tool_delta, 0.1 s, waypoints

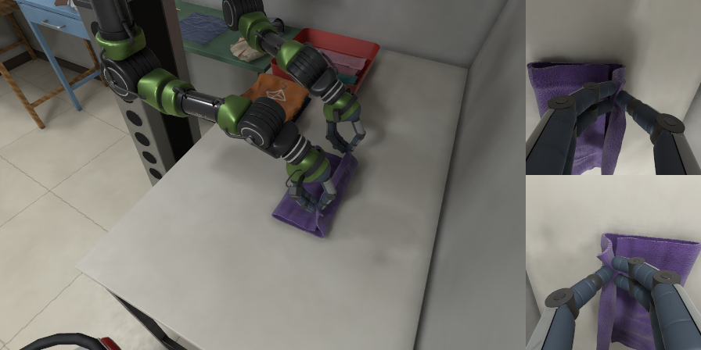R 123 577 411, 27 95 -14, -90 30 32, 0, tips 0 -8 147, 12 7 146, -12 7 147. L 225 575 602, 28 95 -15, 84 -31 -44, 0, tips 0 11 147, 12 -6 147, -12 -7 147. Base. Camera 659, 0 76 65, 100 0 0

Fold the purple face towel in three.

R495537499506501499500t500514494i500492497m500491496 L501462498494501500500t500485493i500508496m500509496 B500500500
